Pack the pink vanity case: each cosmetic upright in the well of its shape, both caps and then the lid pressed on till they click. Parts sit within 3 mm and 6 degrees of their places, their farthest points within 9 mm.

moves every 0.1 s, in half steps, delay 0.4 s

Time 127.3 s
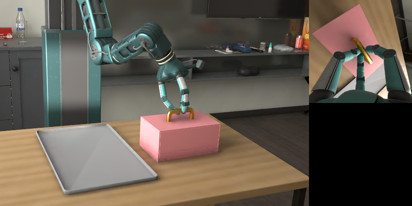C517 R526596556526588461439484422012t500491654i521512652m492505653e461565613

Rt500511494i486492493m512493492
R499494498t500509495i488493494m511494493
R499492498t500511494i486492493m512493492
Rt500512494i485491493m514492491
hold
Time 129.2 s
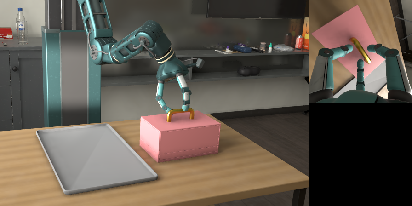C517 R526595555526588461439484423044t500469652i525515653m473515652e461564613

R500496500
R499492503
R499484503
R497470504
R496458505
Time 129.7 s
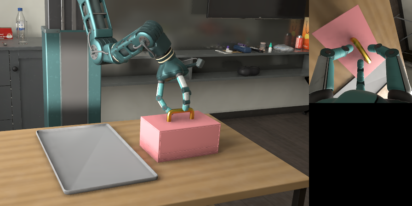C517 R526595555526588461439484423043t500470653i525515653m474515652e461564613

R496450505
R496450505t500497500i502501500m498501500
R497460504t500492500i507504500m494504500
R499474503t500487500i512507500m489506500
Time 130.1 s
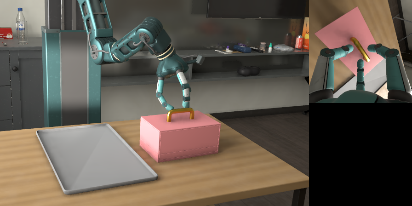C517 R525591556526588461439484423043t500470653i525515653m474515652e462564612

R500486500
hold
hold
hold
